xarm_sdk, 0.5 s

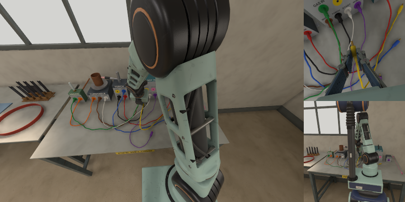R 498 155 945, 40 -10 -91, -21 -98 1, 14. Base. Head -4 46. Camera 0 130 1481, 69 -5 -72, -7 -100 0
arm.set_servo_cartesian([497.6, 155.0, 945.2, 179.5, -24.4, -12.0])
arm.set_gripper_position(87)
base.move(0.0, 0.0, 0.0)
head.move(-4.0, 46.0)

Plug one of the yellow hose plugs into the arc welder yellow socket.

arm.set_servo_cartesian([622.1, 132.1, 932.0, 180.0, -24.9, -1.6])
arm.set_gripper_position(2)
head.move(-3.9, 45.9)
